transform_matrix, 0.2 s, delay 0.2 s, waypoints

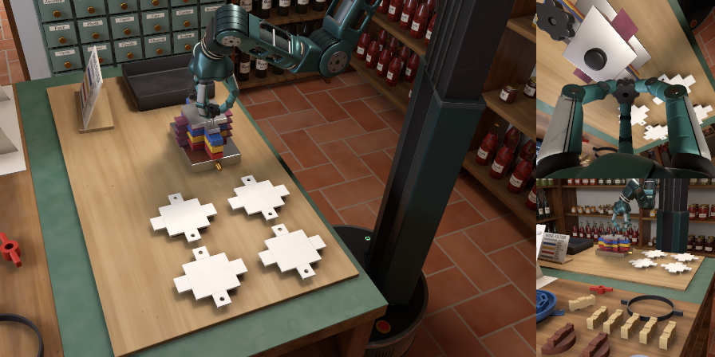R 469 136 172, 0 0 -100, -66 76 0, 29, tips 0 -23 151, 20 11 150, -20 11 151. Base. Camera 363 1169 856, -3 -76 -65, -100 -1 6
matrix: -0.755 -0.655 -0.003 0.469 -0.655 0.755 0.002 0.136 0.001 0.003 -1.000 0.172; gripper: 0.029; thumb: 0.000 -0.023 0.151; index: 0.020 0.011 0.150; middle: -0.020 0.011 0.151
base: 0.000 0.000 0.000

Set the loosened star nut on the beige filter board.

matrix: -0.752 -0.659 -0.006 0.462 -0.659 0.752 0.001 0.131 0.004 0.004 -1.000 0.182; gripper: 0.014; thumb: 0.000 -0.014 0.147; index: 0.008 0.004 0.144; middle: -0.007 0.004 0.145
